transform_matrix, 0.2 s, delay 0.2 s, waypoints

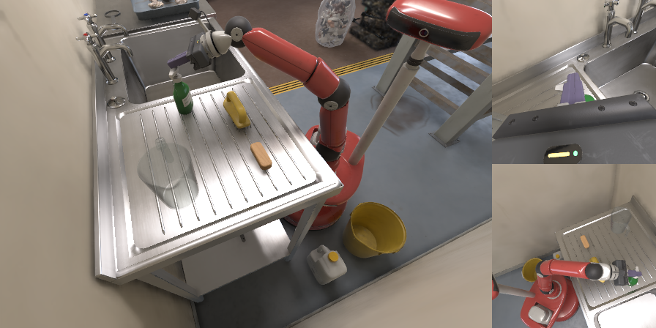R 303 -551 1069, 38 -85 -37, -91 -41 0, 0. Camera 816 -82 1446, -53 -24 -81, -38 92 -3
matrix: 0.146 -0.914 0.379 0.303 -0.337 -0.406 -0.849 -0.551 0.930 -0.004 -0.368 1.069; gripper: 0.000

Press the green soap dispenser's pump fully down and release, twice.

matrix: 0.150 -0.914 0.378 0.305 -0.345 -0.406 -0.846 -0.548 0.927 -0.003 -0.376 1.041
